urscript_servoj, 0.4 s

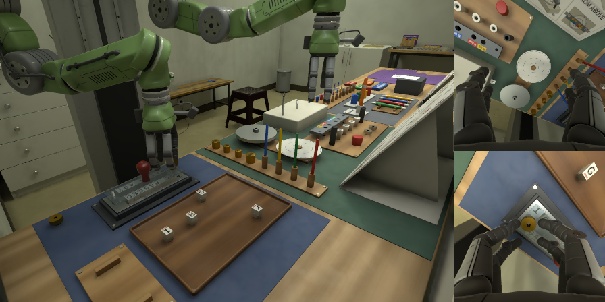R joints -37 -36 50 90 132 131 -153, 308 -30 864, 0 -1 -100, 78 -62 1, 28, tips 18 -22 147, 18 22 146, -18 22 146, -18 -21 146. L joints 23 -15 78 50 118 150 -140, 465 364 996, 0 0 -100, 57 -82 0, 126, tips 18 74 147, 18 -74 147, -18 -74 147, -18 74 147. Torso joints 780. Base. Camera 842 -270 1172, -69 57 -45, 65 76 -3
servoj([-0.6406, -0.6278, 0.8760, 1.5695, 2.3002, 2.2909, -2.6693]) # right
rq_move(199) # right
set_thumb([0.018, -0.022, 0.147]) # right
set_index([0.018, 0.022, 0.146]) # right
set_middle([-0.018, 0.022, 0.146]) # right
set_ring([-0.018, -0.021, 0.146]) # right
servoj([0.4068, -0.2539, 1.3571, 0.8770, 2.0664, 2.6117, -2.4410]) # left
rq_move(0) # left
set_thumb([0.018, 0.074, 0.147]) # left
set_index([0.018, -0.074, 0.147]) # left
set_middle([-0.018, -0.074, 0.147]) # left
set_ring([-0.018, 0.074, 0.147]) # left
set_torso([0.780])
set_base([0.000, 0.000, 0.0000])

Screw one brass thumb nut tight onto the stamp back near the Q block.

servoj([-0.6341, -0.6377, 0.8900, 1.5611, 2.3041, 2.2860, -2.7624]) # right
set_thumb([0.018, -0.023, 0.147]) # right
set_middle([-0.018, 0.021, 0.146]) # right
set_base([0.000, 0.000, -0.0002])
